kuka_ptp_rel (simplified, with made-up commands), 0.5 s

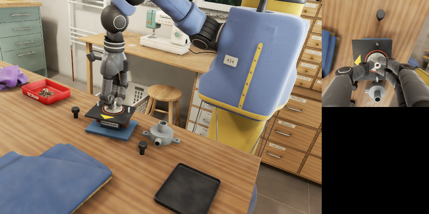R joints 132 34 -128 106 -72 30 -43, 736 -239 908, -4 -3 -100, -95 -30 4, 4, tips 0 -13 176, 15 14 177, -15 13 177. Torso joints 459. Camera 1272 257 1285, -77 -45 -46, -55 83 11

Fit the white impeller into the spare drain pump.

PTP_REL {A1 0.03, A2 0.13, A3 0.06, A4 0.02, A5 0.07, A6 0.02, A7 0.02}
GRIP(9.5)
SET_thumb({thumb_x 0.0, thumb_y -8.7, thumb_z 2.2})
SET_index({index_x 0.0, index_y 7.9, index_z 1.4})
SET_middle({middle_x 0.0, middle_y 6.5, middle_z 1.5})
